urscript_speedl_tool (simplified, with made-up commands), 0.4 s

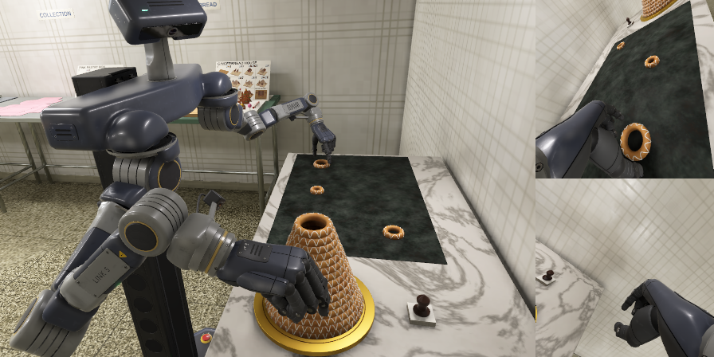R 34 374 361, 42 90 -9, 88 -43 -18, 12, tips 15 28 124, 15 67 126, 7 43 74, -10 40 66, -22 39 59. L 196 578 1389, 1 100 0, -50 0 87, 57, tips 15 2 124, 15 -96 126, 7 -43 74, -10 -40 66, -21 -40 59. Base. Camera 617, -2 43 90, 100 5 0

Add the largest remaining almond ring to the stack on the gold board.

right: speedl(in_tool([0.000, 0.000, 0.000, 0.00, 0.00, 0.00]), a=5)
right: rq_move(223)
right: set_thumb([0.000, 0.000, 0.000])
right: set_index([0.000, 0.000, 0.000])
right: set_middle([0.000, 0.000, 0.000])
right: set_ring([0.000, 0.000, 0.000])
right: set_little([0.000, 0.000, 0.000])
left: speedl(in_tool([0.001, -0.003, 0.026, 0.00, 0.00, 0.00]), a=5)
left: rq_move(126)
left: set_thumb([0.000, -0.019, 0.003])
left: set_index([0.000, 0.009, 0.000])
left: set_middle([0.000, 0.000, 0.000])
left: set_ring([0.000, 0.000, 0.000])
left: set_little([0.000, 0.000, 0.000])
set_base([0.000, 0.000, 0.000])
